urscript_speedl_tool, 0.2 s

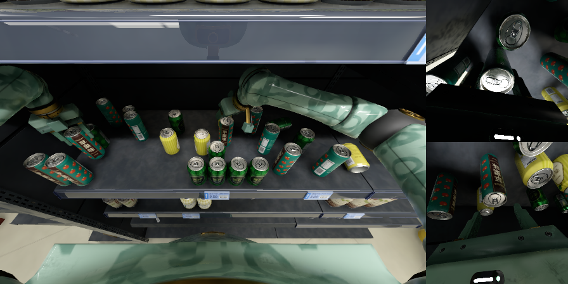R 56 344 427, -25 82 52, -91 -1 -42, 71. L -491 393 348, 0 100 0, 85 -1 52, 57. Base. Head 0 50. Camera 525, 0 77 64, 100 0 0

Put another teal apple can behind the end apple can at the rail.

speedl(in_tool([0.000, 0.000, 0.000, 0.00, 0.00, 0.00]), a=5) # right
rq_move(90) # right
speedl(in_tool([0.005, -0.092, -0.003, 0.03, 0.01, 1.18]), a=5) # left
rq_move(146) # left
set_base([0.000, 0.000, 0.00])
set_head([0.00, 0.00])
